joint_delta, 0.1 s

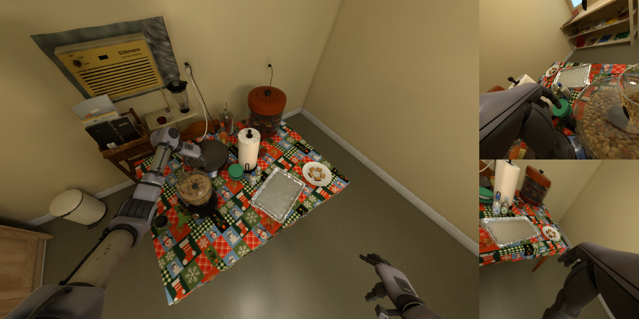R joints -38 64 133 18 -51 52, 360 -386 326, 0 0 -100, 100 0 0, 96, tips 15 -12 123, 26 105 124, 5 106 125, -16 106 122, -40 102 103. L joints 38 25 62 56 -91 -71, 585 396 294, 0 0 -100, -45 89 0, 44, tips 15 -6 121, 24 -87 122, 5 -44 74, -11 -40 66, -27 -38 59. Torso joints 733. Base. Head 20 55. Camera 228 25 995, 54 20 -82, 34 -94 0

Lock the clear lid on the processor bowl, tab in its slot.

L514489446490515454500t500499499i500500500m500500500r500500500l500500500 B500500500 E500500
